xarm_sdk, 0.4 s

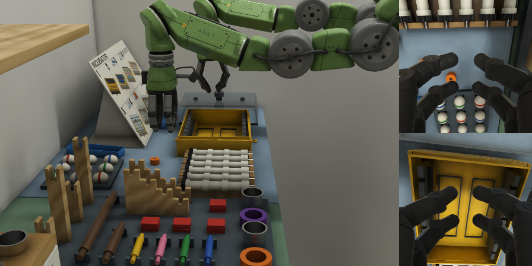R 632 -119 991, -5 -2 -100, -92 -39 5, 16, tips 18 -16 147, 18 16 147, -18 16 147, -18 -16 147. L 632 271 992, 0 0 -100, -22 98 0, 16, tips 18 16 147, 18 -16 146, -18 -16 146, -18 16 146. Base. Camera 184 1251 1363, 32 -88 -34, -94 -34 -2
right.set_servo_cartesian([632.1, -119.5, 991.4, 177.0, 0.0, -67.1])
right.set_gripper_position(105)
right.move_thumb(18.4, -15.8, 146.8)
right.move_index(18.4, 15.8, 146.6)
right.move_middle(-18.4, 15.8, 146.6)
right.move_ring(-18.4, -15.8, 146.6)
left.set_servo_cartesian([632.2, 271.1, 992.3, 179.9, -0.2, -167.6])
left.set_gripper_position(110)
left.move_thumb(18.4, 16.3, 146.8)
left.move_index(18.4, -16.0, 146.2)
left.move_middle(-18.4, -15.6, 146.4)
left.move_ring(-18.4, 15.9, 146.1)
base.move(0.0, 0.0, 0.0)

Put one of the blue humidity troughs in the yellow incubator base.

right.set_servo_cartesian([632.1, -119.1, 991.6, 177.0, 0.1, -67.1])
right.set_gripper_position(109)
right.move_index(18.4, 15.9, 146.2)
right.move_middle(-18.4, 15.9, 146.2)
right.move_ring(-18.4, -15.9, 146.2)
left.set_servo_cartesian([632.1, 271.4, 992.1, 179.9, -0.2, -167.6])
left.set_gripper_position(109)
left.move_thumb(18.4, 16.2, 146.8)
left.move_index(18.4, -16.3, 146.3)
left.move_middle(-18.4, -16.3, 146.3)
left.move_ring(-18.4, 16.3, 146.2)
base.move(83.8, 66.8, -4.1)
